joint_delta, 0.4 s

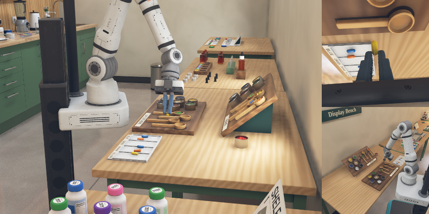R joints 33 16 139 -63 34 -49, 307 -294 91, -16 -49 -86, 95 -30 -1, 9. Torso joints 474. Base. Camera 58 -1883 541, 13 96 -26, 99 -14 -1

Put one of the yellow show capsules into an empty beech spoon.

R307554463542626654499
